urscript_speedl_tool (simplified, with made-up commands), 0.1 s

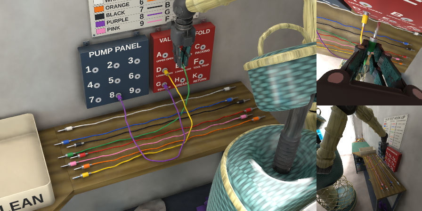R 99 911 1368, -1 100 5, 93 -1 36, 14. Base. Camera 2007, 1 64 77, 100 -1 0

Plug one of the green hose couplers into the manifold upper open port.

speedl(in_tool([0.034, -0.083, 0.035, 0.00, 0.00, 0.00]), a=5)
rq_move(255)
set_base([0.000, 0.000, 0.00])
